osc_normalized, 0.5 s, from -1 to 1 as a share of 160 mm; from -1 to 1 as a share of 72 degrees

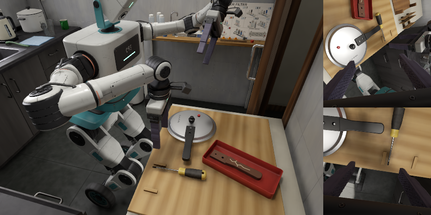R 391 -246 152, 0 0 -100, 13 -99 0, 100. L 454 74 327, -9 -69 -72, -10 -71 70, 100. Base. Camera 619 -764 686, -32 74 -59, 93 38 -3

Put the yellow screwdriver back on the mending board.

done
